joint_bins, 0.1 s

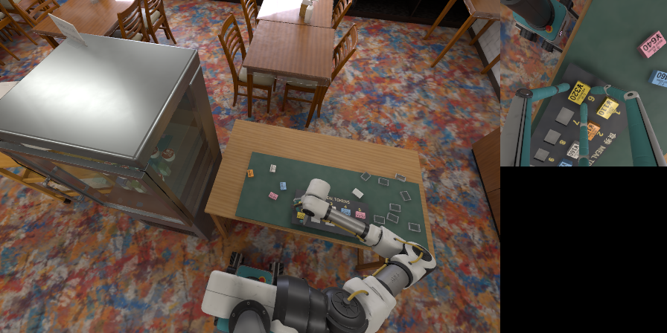R joints 53 52 -77 129 62 -91 75, 420 -173 51, -1 0 -100, 100 0 -1, 45, tips 0 -38 199, 21 12 200, -21 12 199. Torso joints 420. Base. Camera 48 6 1127, 47 11 -88, 23 -97 0

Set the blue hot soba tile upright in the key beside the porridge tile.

130 128 130 130 131 125 129 66 128 128 128 128 128 128 128 128 128 128 128 128 128
